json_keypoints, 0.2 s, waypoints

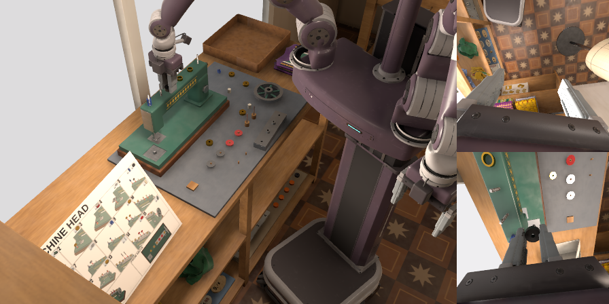R 402 -461 297, 1 -1 -100, -34 94 -1, 25. L 294 359 432, 0 0 -100, 0 100 0, 94. Base. Camera 946 574 1230, -41 -54 -73, -79 61 -1
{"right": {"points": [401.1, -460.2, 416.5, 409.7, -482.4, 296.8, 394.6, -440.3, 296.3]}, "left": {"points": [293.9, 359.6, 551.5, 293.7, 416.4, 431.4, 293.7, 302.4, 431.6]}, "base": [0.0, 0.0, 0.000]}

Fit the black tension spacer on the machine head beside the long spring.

{"right": {"points": [408.6, -495.2, 425.7, 412.6, -505.9, 305.8, 405.8, -486.9, 305.6]}, "left": {"points": [294.1, 359.1, 551.6, 293.9, 416.0, 431.6, 293.9, 302.0, 431.7]}}
